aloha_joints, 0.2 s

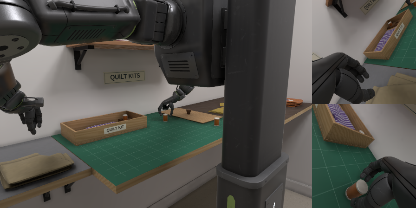R joints 88 58 -133 86 0 5 88, 541 -308 41, 11 8 -99, 81 57 14, 42, tips 13 12 105, 20 66 106, 6 67 105, -9 34 55, -18 33 50. L joints 103 110 -128 116 119 -24 -55, 383 398 151, 25 -15 -96, -81 50 -30, 22, tips 13 -22 104, 18 -56 105, 3 -57 105, -10 -57 102, -24 -59 92. Torso joints 776. Base. Camera -329 532 336, 74 -65 -19, -66 -75 -2
[1.805, 1.922, -2.226, 2.032, 2.071, -0.421, -0.957, 0.27, 0.013, -0.022, 0.104, 0.018, -0.056, 0.105, 0.003, -0.057, 0.105, -0.010, -0.057, 0.102, -0.024, -0.059, 0.092, 1.530, 1.006, -2.322, 1.498, -0.005, 0.090, 1.530, 0.52, 0.013, 0.012, 0.105, 0.020, 0.066, 0.106, 0.006, 0.067, 0.105, -0.009, 0.034, 0.055, -0.018, 0.033, 0.050, 0.776, 0.000, 0.000, 0.000]

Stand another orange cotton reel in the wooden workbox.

[1.806, 1.922, -2.226, 2.031, 2.071, -0.421, -0.957, 0.28, 0.013, -0.021, 0.104, 0.018, -0.056, 0.105, 0.003, -0.057, 0.105, -0.011, -0.056, 0.102, -0.023, -0.059, 0.092, 1.512, 1.006, -2.306, 1.492, -0.006, 0.088, 1.523, 0.52, 0.013, 0.012, 0.105, 0.020, 0.066, 0.106, 0.006, 0.067, 0.105, -0.009, 0.034, 0.054, -0.018, 0.033, 0.049, 0.776, 0.000, 0.000, 0.000]
